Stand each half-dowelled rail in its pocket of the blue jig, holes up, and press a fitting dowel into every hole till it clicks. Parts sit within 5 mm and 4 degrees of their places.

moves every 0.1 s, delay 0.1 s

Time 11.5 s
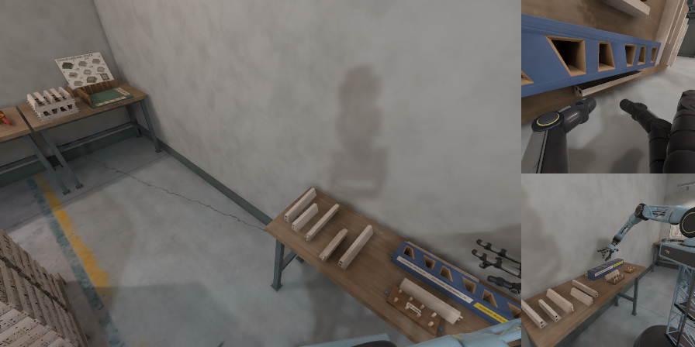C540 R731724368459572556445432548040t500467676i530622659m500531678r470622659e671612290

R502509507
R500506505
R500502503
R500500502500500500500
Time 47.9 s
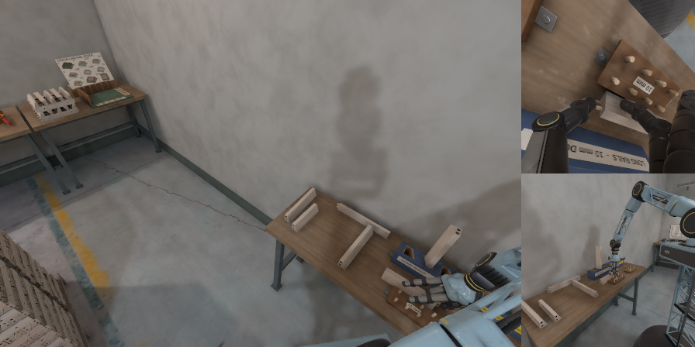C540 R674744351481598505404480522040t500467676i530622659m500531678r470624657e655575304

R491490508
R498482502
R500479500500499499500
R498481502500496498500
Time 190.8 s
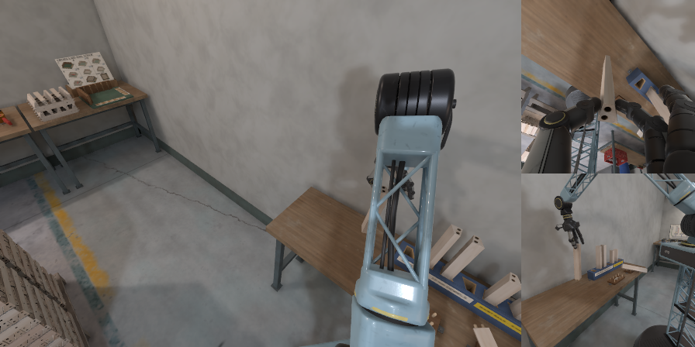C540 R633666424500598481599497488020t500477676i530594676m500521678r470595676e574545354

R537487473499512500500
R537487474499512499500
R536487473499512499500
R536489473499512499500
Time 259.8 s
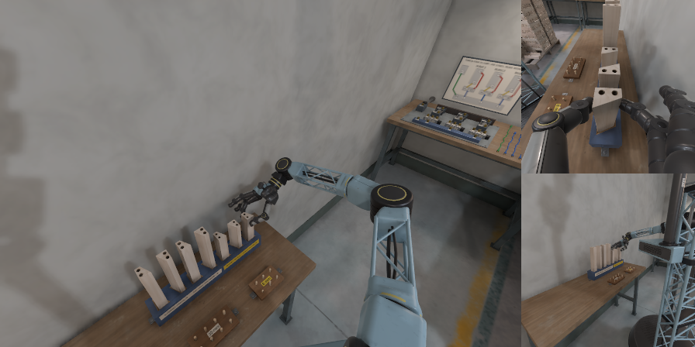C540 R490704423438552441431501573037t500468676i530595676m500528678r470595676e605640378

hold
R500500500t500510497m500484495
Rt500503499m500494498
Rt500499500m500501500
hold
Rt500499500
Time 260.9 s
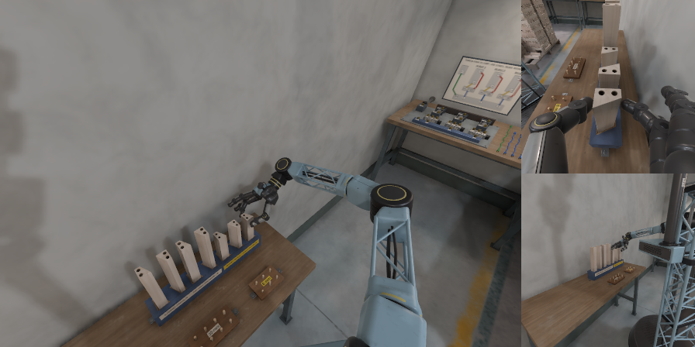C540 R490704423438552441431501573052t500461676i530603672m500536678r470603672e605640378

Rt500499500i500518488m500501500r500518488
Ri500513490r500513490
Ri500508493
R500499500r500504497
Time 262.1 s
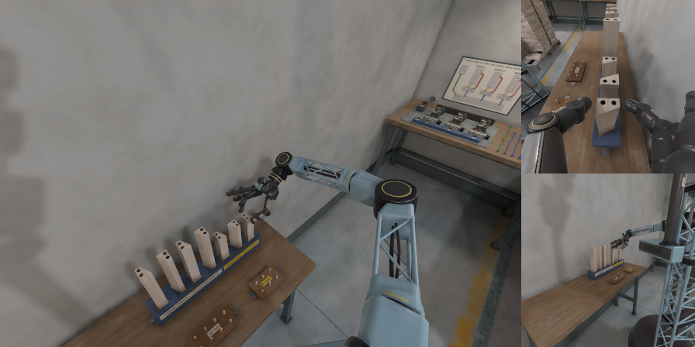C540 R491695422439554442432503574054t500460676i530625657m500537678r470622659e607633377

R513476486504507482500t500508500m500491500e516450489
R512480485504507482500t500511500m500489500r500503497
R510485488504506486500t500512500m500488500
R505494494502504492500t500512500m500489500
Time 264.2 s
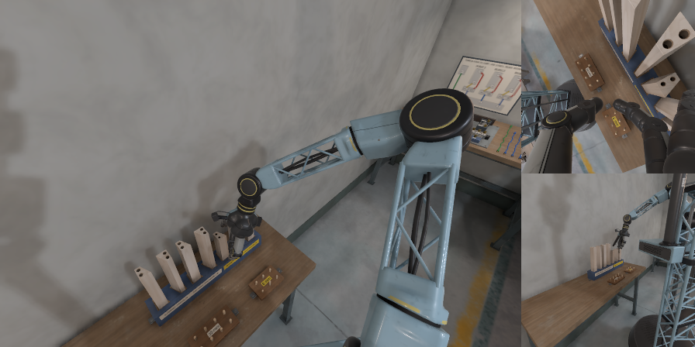C540 R477687365473594478486518597016t500479676i530622659m500519678r470625657e584553358

R482513464504510492500e440466487
R482514466504509493500e445477491
R482513469504508493500e450486495
R483513470504508493500e453492498
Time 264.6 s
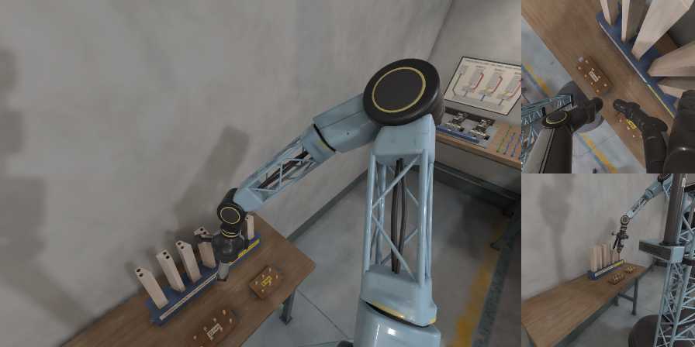C540 R471692353480597486500515599016t500479676i530622659m500519678r470625657e566544354

R481512472504507494500e454496498
R481513474504506495500e456499499
R481512476505506495500e458503501
R482512476505506495500e457504501
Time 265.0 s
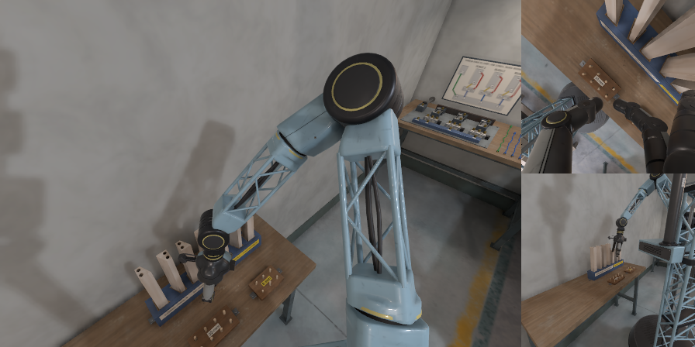C540 R462698340488599493512508599016t500479676i530622659m500519678r470625657e543543354

R481513475504506495500e453502496
R481513476504506495500e449500490
R480513476505506495500e448500487
R480512477505505496500
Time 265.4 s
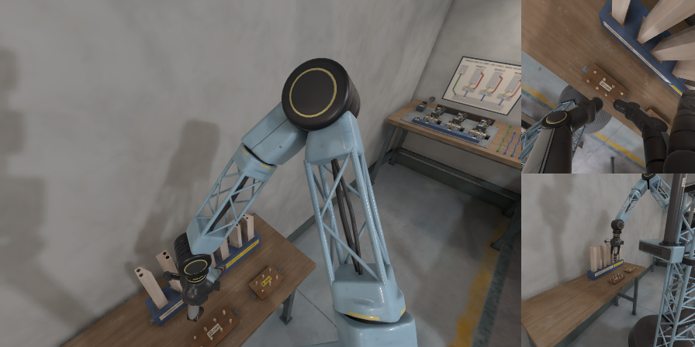C540 R456703331494600499520502598016t500479676i530622659m500519678r470625657e528544353

R481512477505505496500
R483511480504505496500
R485508483503504497500
R492505491502502498500
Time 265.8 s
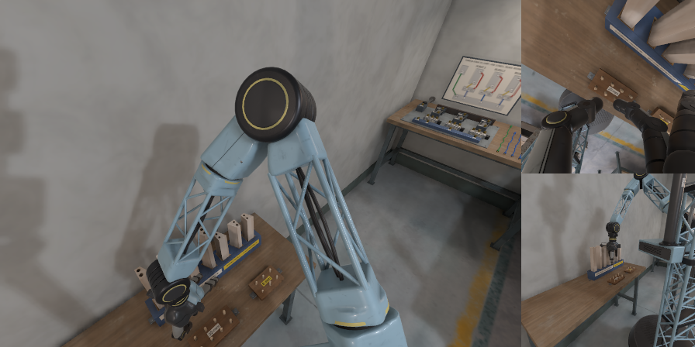C540 R447708322501600506528494596016t500479676i530622659m500519678r470625657e506546347

hold
hold
hold
R500502500e501503502
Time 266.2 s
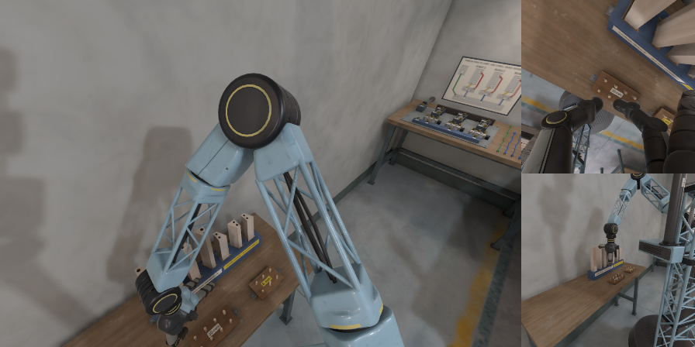C540 R446709320502600507529492595016t500479676i530622659m500519678r470625657e504547346

R500508500e501509502
R500516500e500517501
R500523500e498522500
R500527500e496525501
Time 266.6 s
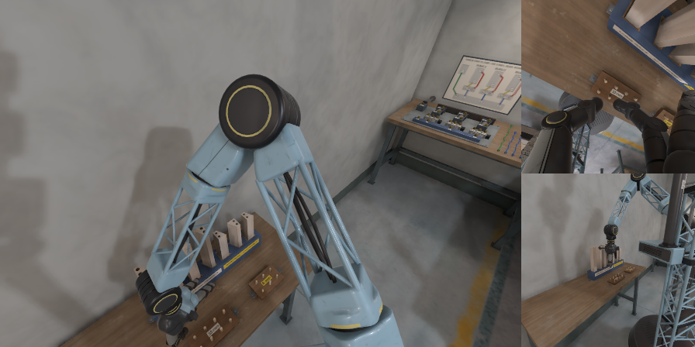C540 R446710320502600507529492595016t500479676i530622659m500519678r470625657e504547346

R501525500e497523500
R501522500e500521500
R500519500e501520499
R500520500e501521500
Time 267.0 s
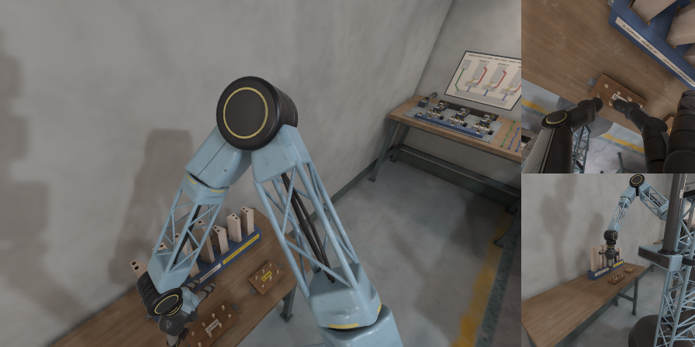C540 R446711320502600507529493595016t500479676i530622659m500519678r470625657e503549347

R500521500e501521500
R500522500e500522500
R500521500e500521499
R500518500e502520499
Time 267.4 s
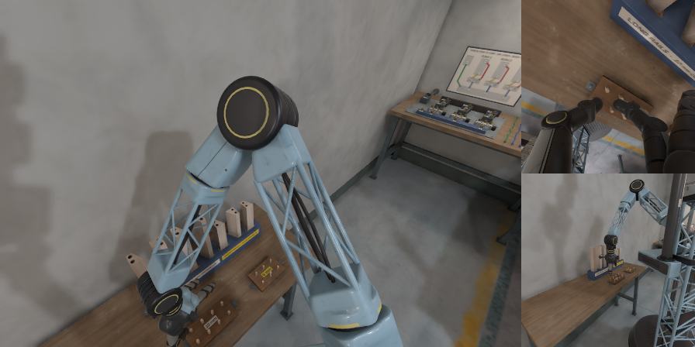C540 R446711320502600507529493595016t500479676i530622659m500519678r470625657e503548347

R501513500e505516499
R501506500e504508499
Re502502500
hold
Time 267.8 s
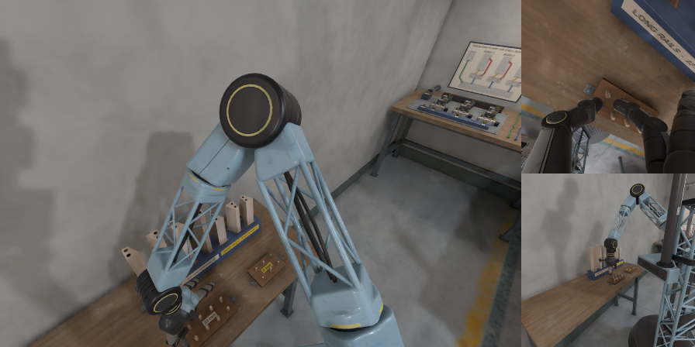C540 R446709320502600507529492595016t500479676i530622659m500519678r470625657e505547346

hold
hold
R499506501
R498512502
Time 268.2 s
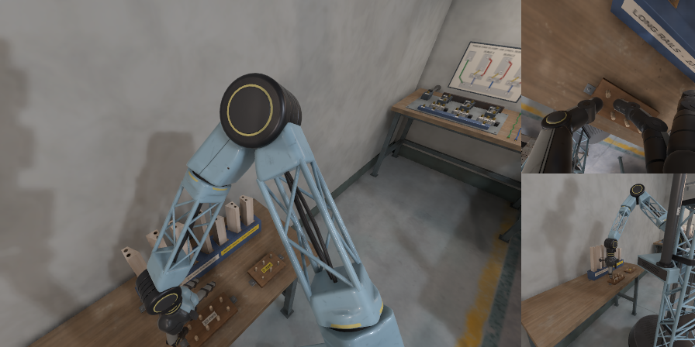C540 R446709320502600507529492595016t500479676i530622659m500519678r470625657e504547347

R498516501
R499516500
R500513500
R501510501
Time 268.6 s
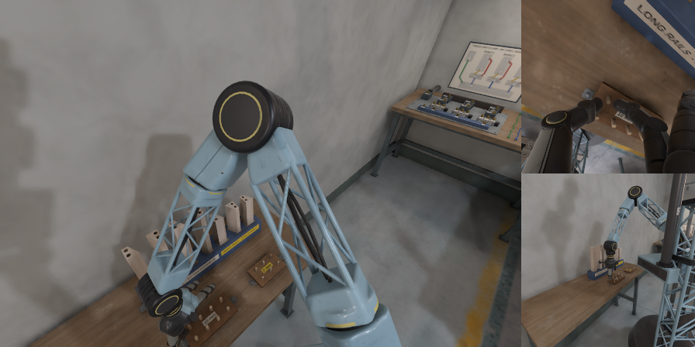C540 R445715321502600507529493595016t500479676i530622659m500519678r470625657e500551348

hold
hold
R500501500
hold
hold
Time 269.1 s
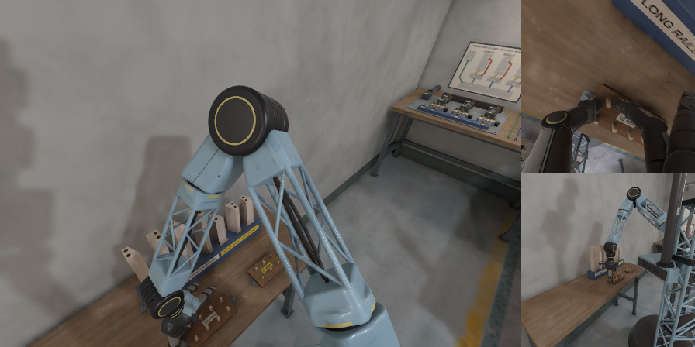C540 R445717321502600507529493595016t500480676i530622659m500519678r470625657e499552348

R500503500
R500504500e498504503
Rt500498501e499504503
hold
hold
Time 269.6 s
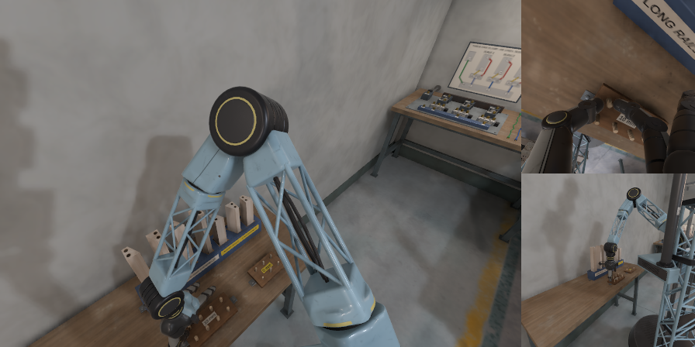C540 R445717321502600507529493595015t500481675i530622659m500519678r470625657e499553349

Rt500497502
Rt500499501i500503497m500499500
R501502501t500503501m500496500
R502500500
Ri500503497m500496500
Rt500505500m500495500
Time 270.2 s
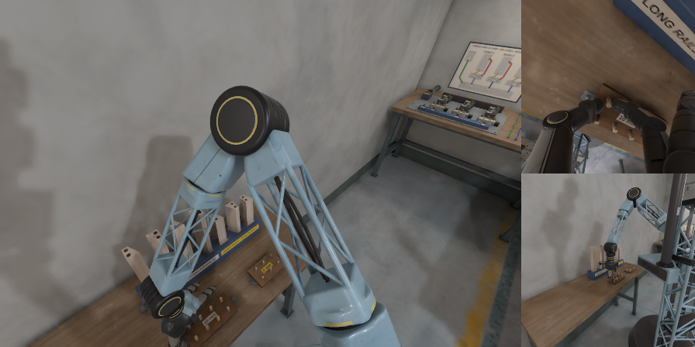C540 R445717321502600507529493595011t500482676i530622660m500516678r470625657e500552349

Rt500505500
Rt500502500m500501500
Rt500502499i500502498m500496498r500497502
Ri500499500m500495498r500494505
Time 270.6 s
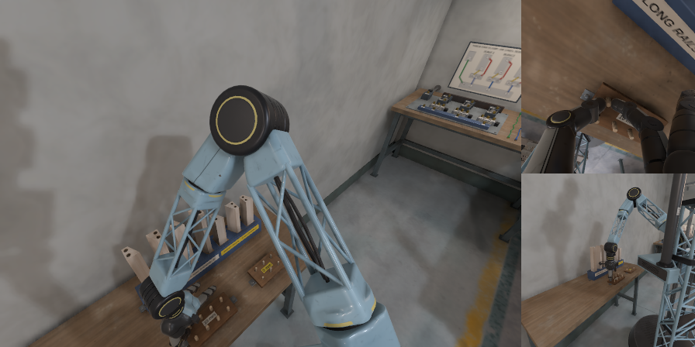C540 R446717321502600507529493595007t500484676i530621660m500515679r470625657e499552349

Rt500503499i500498501m500493498r500493506
R501499500i500499501r500494505
R501496500i500501499r500493506
R500492500i500502498m500495498r500494505
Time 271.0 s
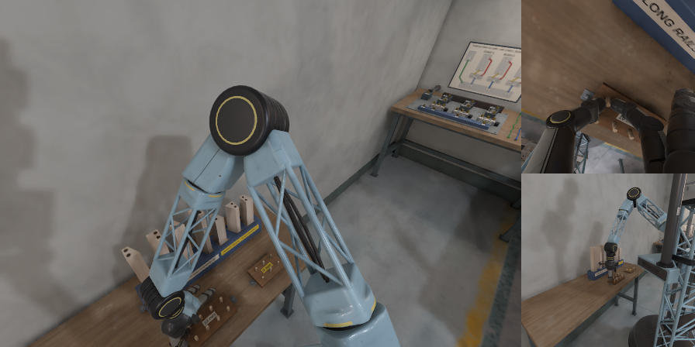C540 R446717321502600507529493595006t500484676i530615665m500514678r470618662e499552348

R500487500
R499476501500501500500i500498502r500499500
R497464503500502500500i500495503r500502498e524479492
R493449507500505500500r500502498e533473489
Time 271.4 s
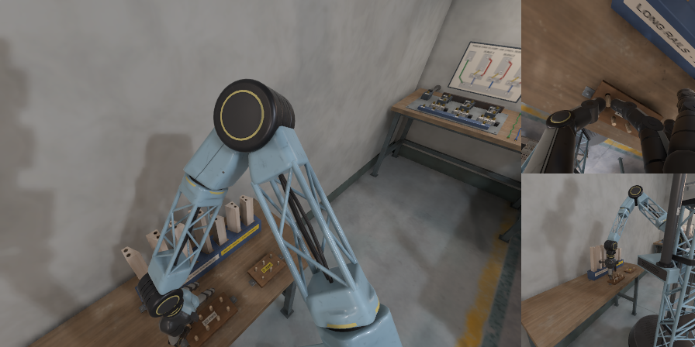C540 R446711321502600507529492595006t500484676i530616664m500514678r470613667e503548346

R488440510500508500500i500498501r500497501e537471486
R484433512500510500500i500498501e537471483
R482431514499510500500e534474482
R482431515499511500500e530477481
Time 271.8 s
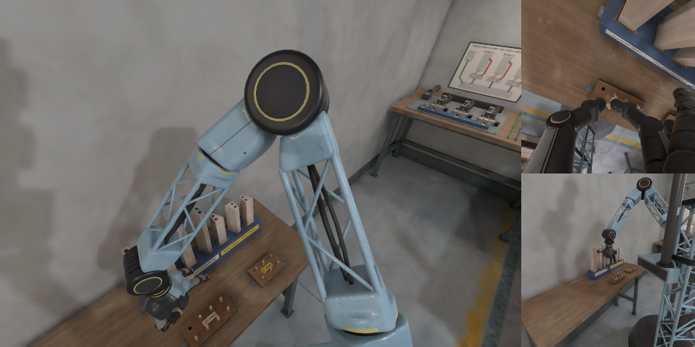C540 R441688324502600508539492592006t500484676i530612667m500514678r470611667e517536340

R482431515499511500500e525480480
R479432516500511499500e518484482
R475434518500510499500e510489486
R468442521500508499500e499497495
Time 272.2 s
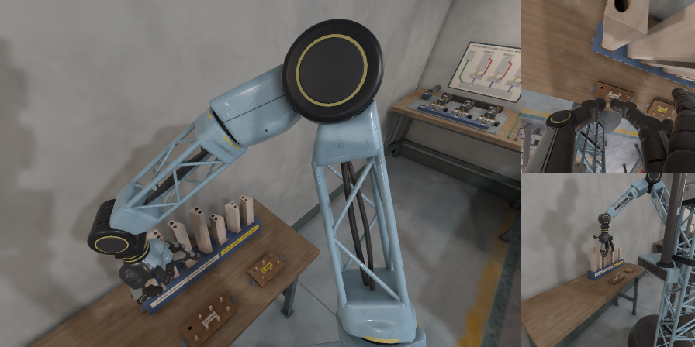C540 R433657331503600507554492584006t500484676i530610668m500514678r470610667e528526330

R461450524499506500500e488506505
R453463528e475516515
R449474530500502499500e466522520
R455486526e465523519
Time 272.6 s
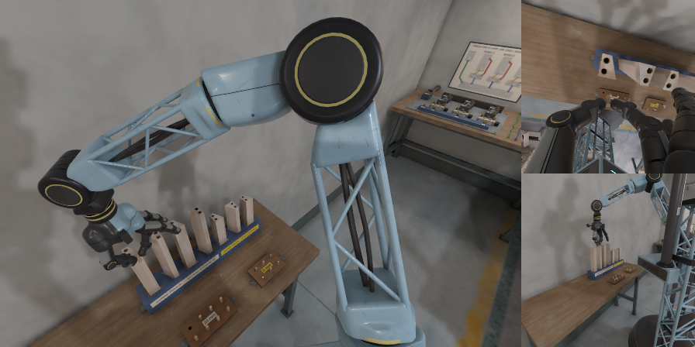C540 R417638341504600506559493580006t500484676i530610668m500514678r470610667e520531335

R466495520
R484504511
R496509504
R501508500
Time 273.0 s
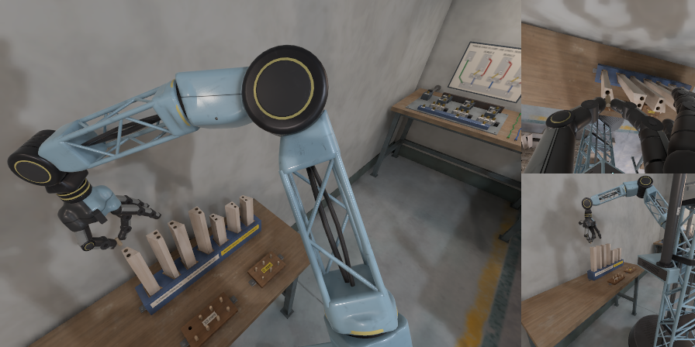C540 R405636347505600506560492580006t500484676i530610668m500514678r470610667e513536338

R501505499
hold
R501501499
R501501500
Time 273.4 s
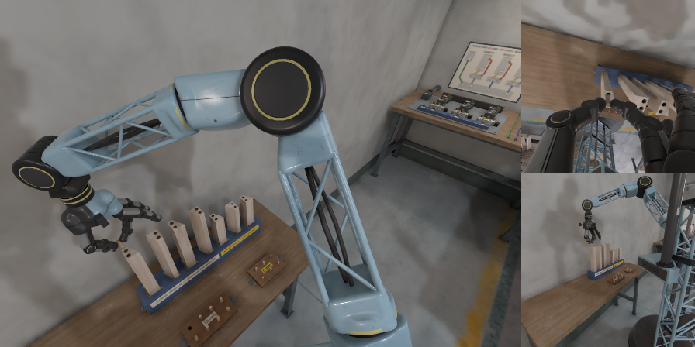C540 R406638347505600507560492580006t500484676i530610668m500514678r470610667e513536338

R501501500
hold
hold
R502503500498500500500
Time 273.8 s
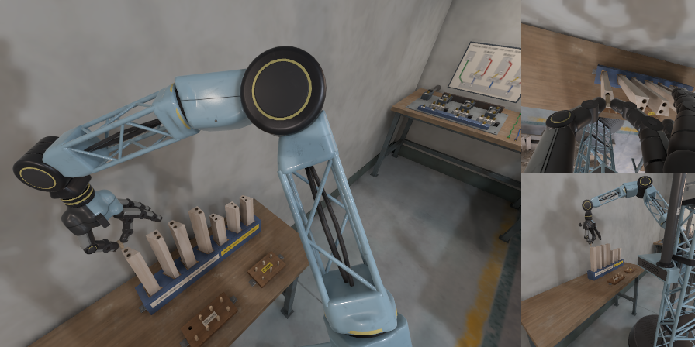C540 R406639347504600507560492580006t500484676i530610668m500514678r470610667e513536338

R503506501497500501500
R503508502497500501500
R501506501
R501506499
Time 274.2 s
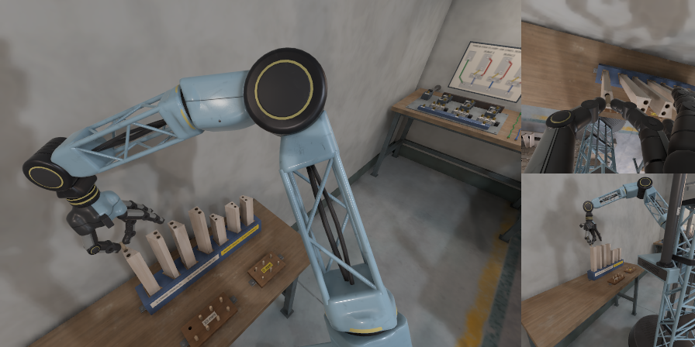C540 R407641347504600503560495580006t500484676i530610668m500514678r470610667e514537340

R502505499
R502504499
hold
hold
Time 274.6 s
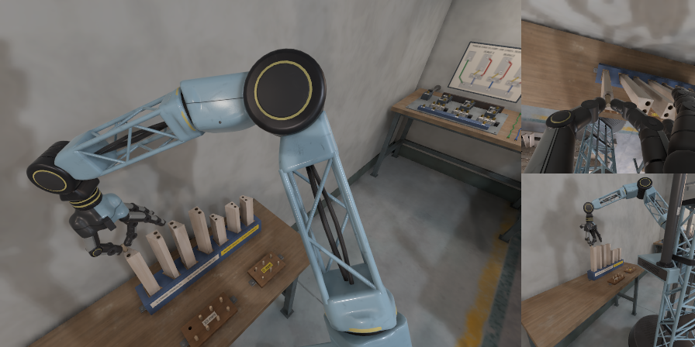C540 R407643347504600503560495580006t500484676i530610668m500513678r470610667e514537340

R500501500
hold
hold
R500502500t500505498m500494498r500500501
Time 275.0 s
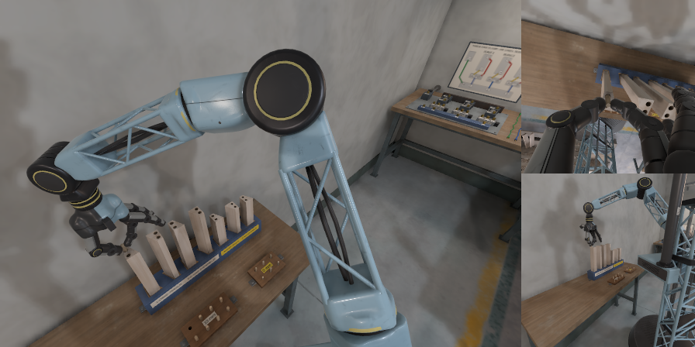C540 R407643347504600503560495580006t500484676i530610668m500513678r470610667e514538341

R500504500t500507497i500495503m500491497r500497502
R500505500i500493505m500490496r500494504
R500505500t500505498i500495503m500493497e499505505
R500502500t500499501i500504498m500502501r500503498e500503504
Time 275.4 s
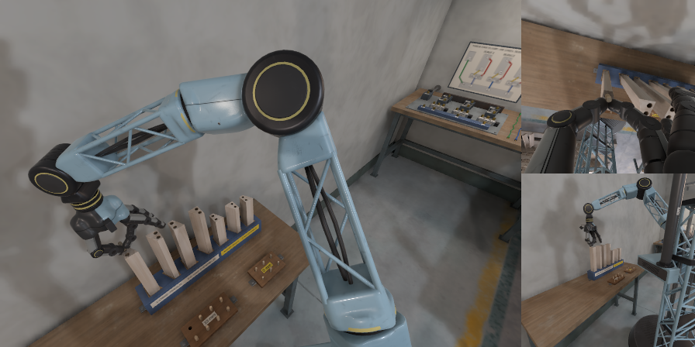C540 R407645347504600503560495580000t500488674i530606671m500507676r470607670e513538341

R500498500t500494501i500513491m500508502r500512492
Rt500492501i500516489m500509502r500514491
Rt500493501i500513490r500512492
Ri500508493r500508493
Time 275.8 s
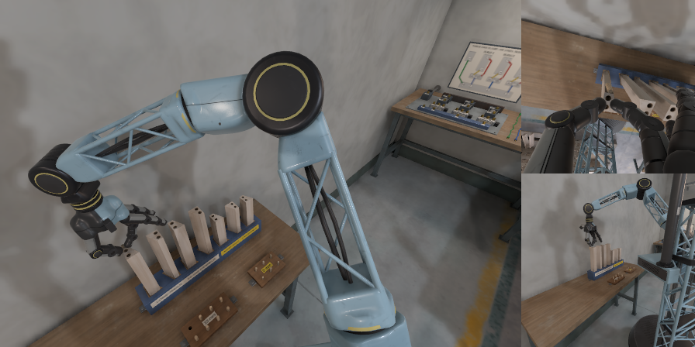C540 R407645347504600503560495580010t500482675i530620661m500516678r470619662e513539342

Ri500505496m500502500r500505496
hold
Rr500505496
Rr500503497
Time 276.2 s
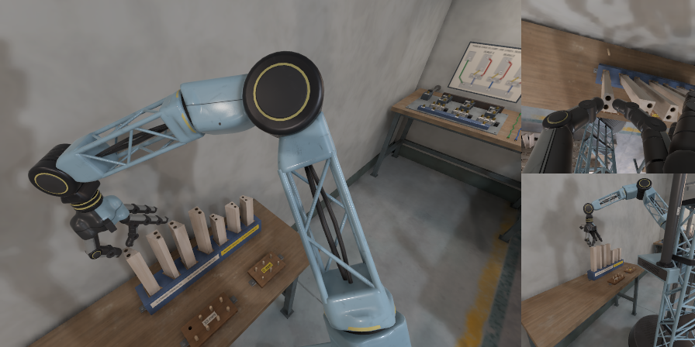C540 R407645347504600503560495580014t500481676i530625657m500517678r470622659e513539342

R501500500
hold
hold
hold
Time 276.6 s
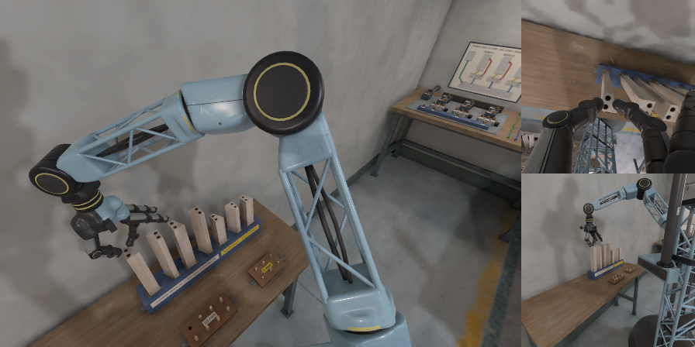C540 R407645347504600503560495580014t500481676i530625657m500518678r470624657e514538342

hold
R500492500
R501485499t500498500m500501500
R507485495
R517493490t500499500
